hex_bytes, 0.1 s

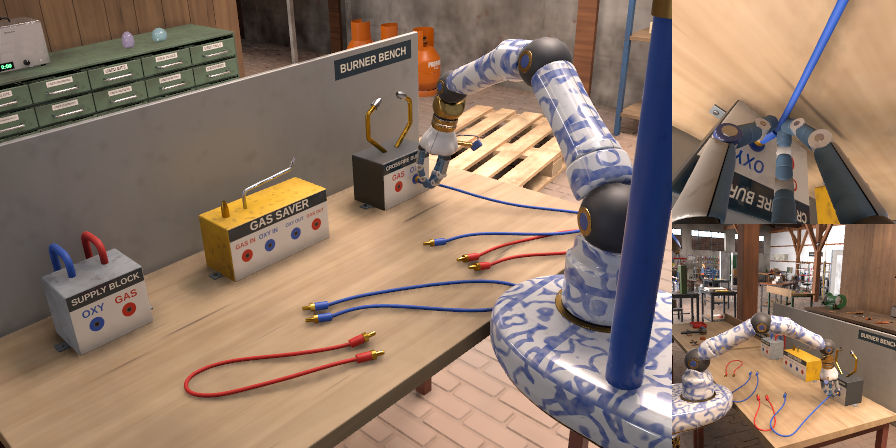R 188 686 1596, -20 97 12, -52 -1 -85, 2, tips 0 -17 147, 5 1 148, -4 3 149. Base. Camera 743, -3 44 90, 100 6 0

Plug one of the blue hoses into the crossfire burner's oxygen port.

7D97FF809800800800CDB800800800800800800800800800800800800
